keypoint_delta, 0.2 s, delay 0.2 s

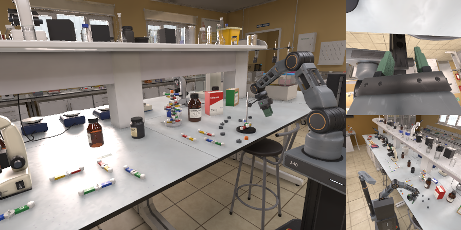R 620 360 1266, 35 90 -24, 55 0 83, 50. Base. Camera 1369, -1 26 97, 100 5 0

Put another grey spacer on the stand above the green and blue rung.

R518514551609465541538463564 B500500500
